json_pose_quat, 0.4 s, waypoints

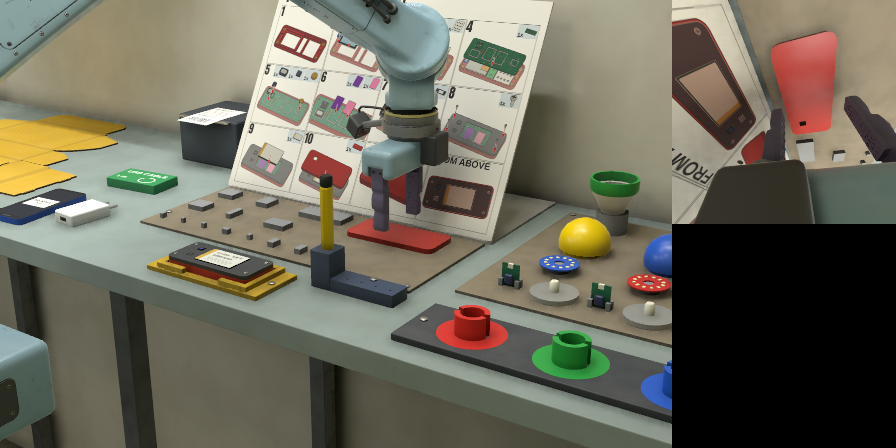R 639 -223 35, 0 0 -100, -100 -1 0, 60. Base. Camera -332 -830 421, 76 56 -34, 59 -81 -2
{"arm": {"position": [0.639, -0.223, 0.035], "rotation": [0.000, 0.711, -0.704, 0.000], "gripper": 0.060}, "base": [0.000, 0.000, 0.000]}

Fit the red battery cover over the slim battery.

{"arm": {"position": [0.640, -0.223, 0.015], "rotation": [0.000, 0.714, -0.701, 0.000]}}
